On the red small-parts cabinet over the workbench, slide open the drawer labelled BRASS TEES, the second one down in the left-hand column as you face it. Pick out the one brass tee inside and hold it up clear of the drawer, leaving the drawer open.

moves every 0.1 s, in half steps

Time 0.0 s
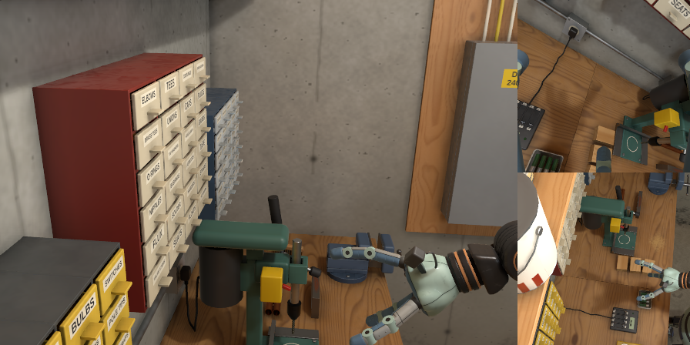C520 R540613410414548517515492599142t500418647i571541647m429541647e676603376

hold
R500496500
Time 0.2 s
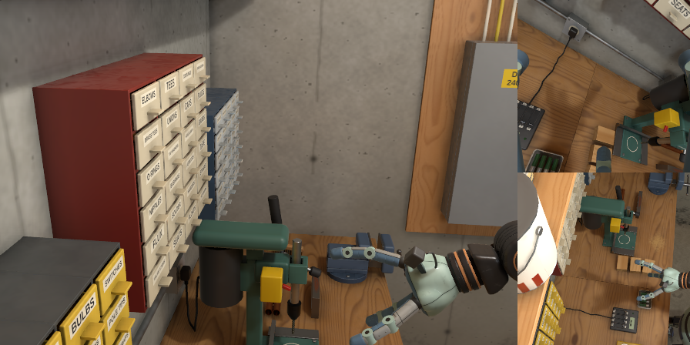C520 R540613409414548517515492599142t500418647i571541647m429541647e676603376

R500484500e500486500
R500468500e502470501
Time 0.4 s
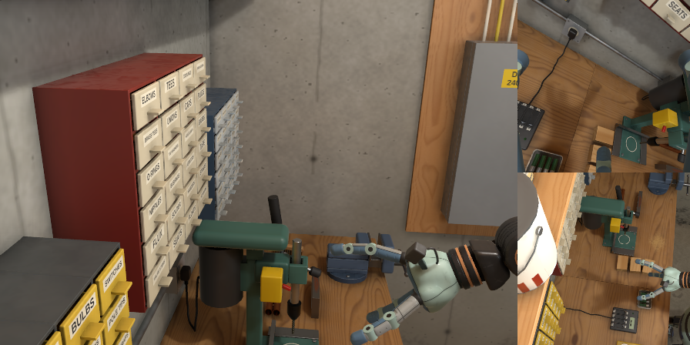C520 R540610409414547517515492599142t500418647i571541647m429541647e676602376

R500454500e499460502
R499446502500500500500e497460500
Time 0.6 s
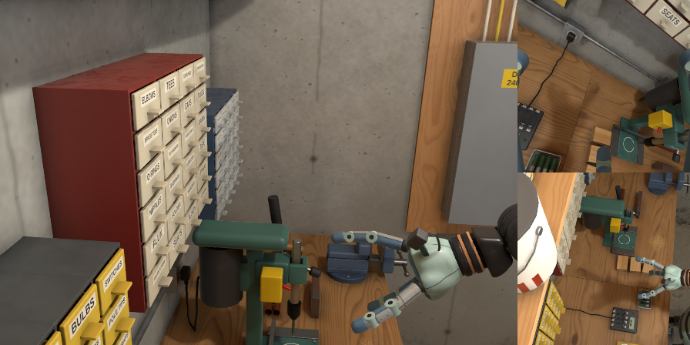C520 R540605409414548517515493599142t500418647i571541647m429541647e676598377

R500452500e499462502
R500460500e500462503
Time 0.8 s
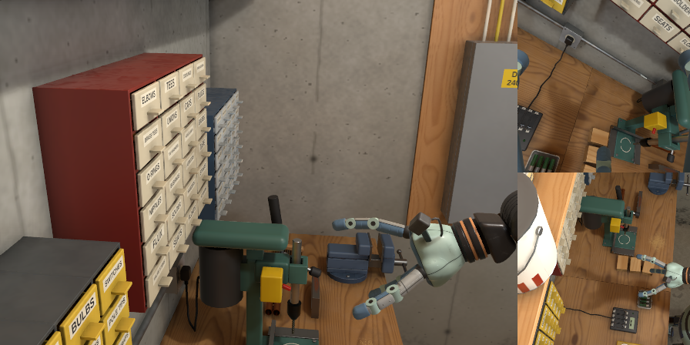C520 R540600409414547517515493599142t500418647i571541647m429541647e675594377

R500458500e500460503
R497458500e500460503
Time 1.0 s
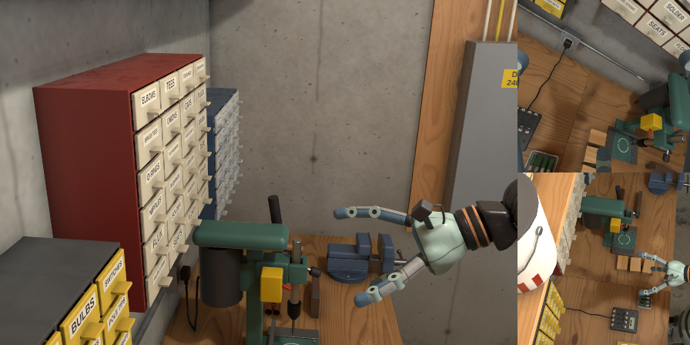C520 R540595410413547517515492599142t500418647i571541647m429541647e676589377

R497460500e500462503
R500462500e500464503
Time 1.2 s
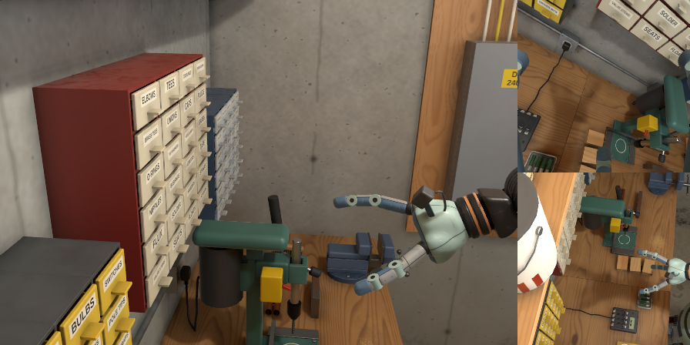C520 R540590410413547517515492599142t500418647i571541647m429541647e675585377

R500472500e503466502
R500484500e505470504
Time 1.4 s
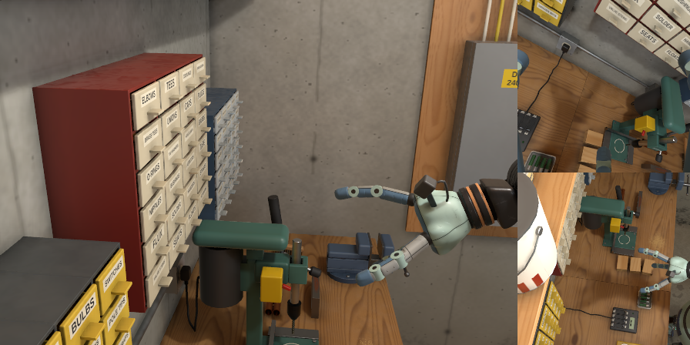C520 R540587410413547517515493599142t500418647i571541647m429541647e675581378

hold
R500504500
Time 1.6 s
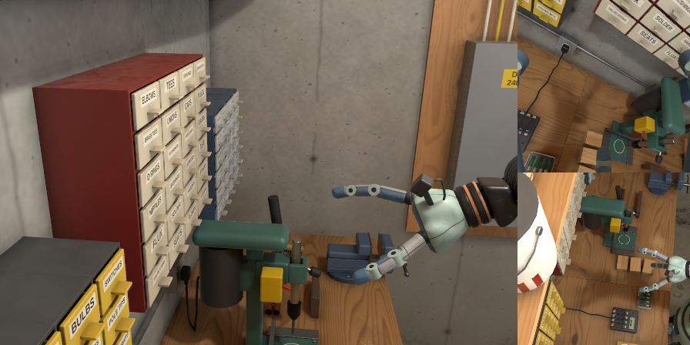C520 R539588410414548517515492599142t500418647i571541647m429541647e676579378

hold
R508494499
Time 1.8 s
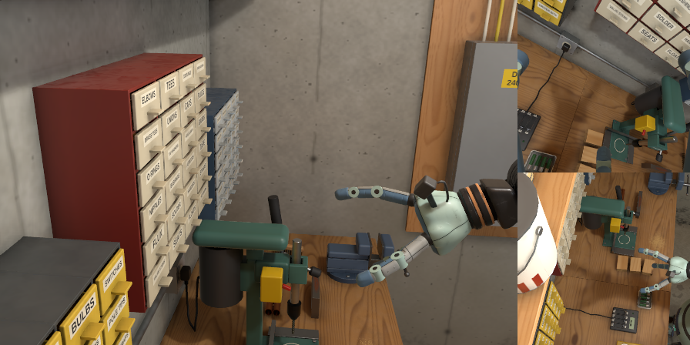C520 R541588409414547517515492599142t500418647i571541647m429541647e676579378

hold
R480492503496500502500t500509500i492495500m508495500
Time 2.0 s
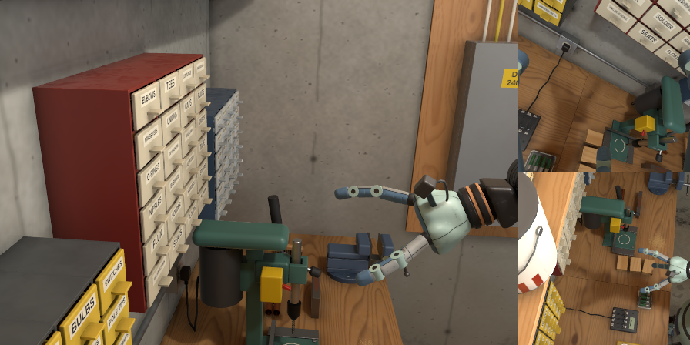C520 R539588410414547516515493599142t500418647i570541647m429541647e676579378

R455476506490502507500t500512500i490494500m510494500
R433460513483504512500t500511500i491495500m510495500
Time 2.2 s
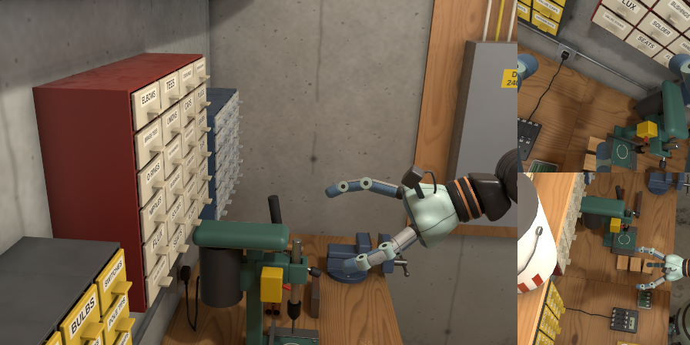C520 R534584410412545515516498599128t500428647i562536647m438536647e672577378

R422456514481504516500t500508499i491495499m509495499
R420456513481504516500t500506500i491495500m509495500
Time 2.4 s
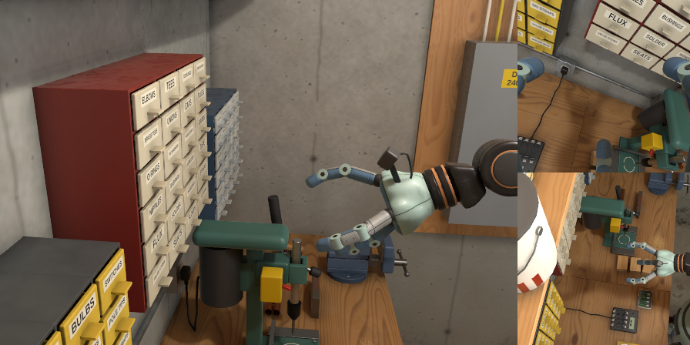C520 R525579412410542513518507598117t500433647i557533647m443533647e665573379

R422456514481504516500t500505500i491495500m509494500
R422456514480504517500t500506500i490494500m510494500
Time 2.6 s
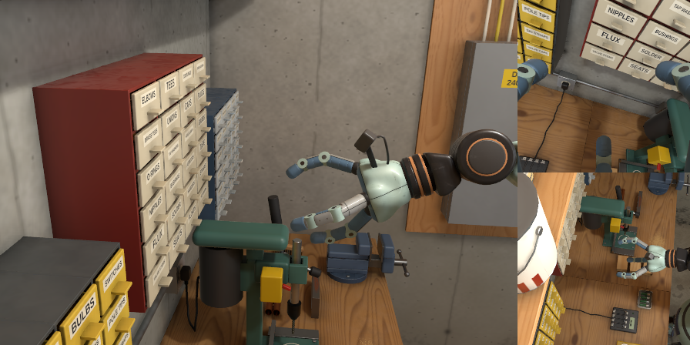C520 R516574413408538512519515597107t500436647i552530647m448530647e657570381

R420456513480504517500t500507500i490494500m510494500
R422456511481504516500t500508500i490494500m510495500
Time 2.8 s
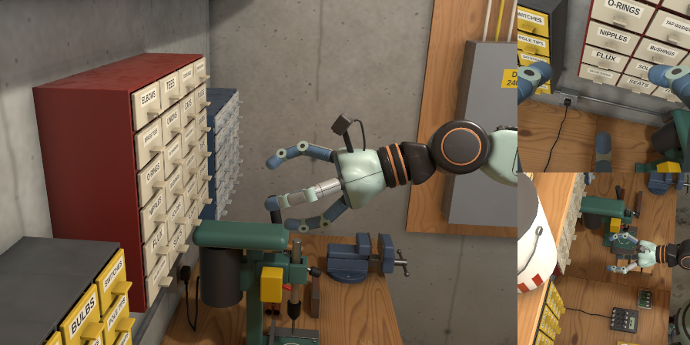C520 R509571415407535511519522596097t500439647i547527647m453527647e650568383

R423456513482504517500t500508500i490494500m510494500
R423456513482504517500t500508500i490494500m510494500
